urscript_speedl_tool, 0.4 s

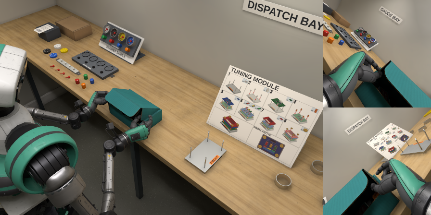R -81 910 915, 18 11 98, 97 -17 -16, 18, tips 15 23 124, 15 70 125, 6 44 74, -10 40 66, -22 39 59. L -241 909 1060, 95 10 30, 28 17 -94, 0, tips 17 -38 125, 16 -55 125, 7 -44 66, -10 -42 59, -22 -41 53. Base. Camera 1886, 0 68 73, 100 0 0

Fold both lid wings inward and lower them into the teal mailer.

speedl(in_tool([0.019, 0.038, -0.126, 0.25, -0.46, -0.37]), a=5) # right
rq_move(166) # right
set_thumb([0.000, -0.024, 0.000]) # right
set_index([0.001, 0.024, 0.000]) # right
set_middle([0.000, 0.000, 0.000]) # right
set_ring([0.000, 0.000, 0.000]) # right
set_little([0.000, 0.000, 0.000]) # right
speedl(in_tool([0.000, 0.000, 0.000, 0.00, 0.00, 0.00]), a=5) # left
rq_move(255) # left
set_thumb([0.000, 0.000, 0.000]) # left
set_index([0.000, 0.000, 0.000]) # left
set_middle([0.000, 0.000, 0.000]) # left
set_ring([0.000, 0.000, 0.000]) # left
set_little([0.000, 0.000, 0.000]) # left
set_base([0.000, 0.000, 0.000])
